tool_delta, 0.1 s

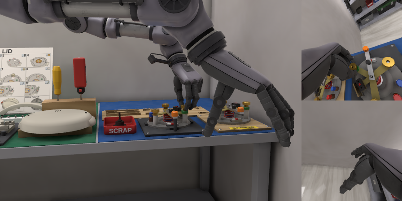R 151 140 492, 0 100 0, 95 0 -30, 96, tips 15 -12 123, 26 105 124, 5 106 125, -16 106 122, -40 102 103. L 108 187 986, 1 100 2, -51 -1 86, 19, tips 14 -29 124, 22 -64 125, 5 -62 125, -12 -43 56, -28 -40 51. Base. Camera 253, 0 17 99, 100 1 0

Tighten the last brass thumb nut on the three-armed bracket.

R500500500 L500501500501501552485t501487497i499508498m500506498r500500500l500501501 B500500500
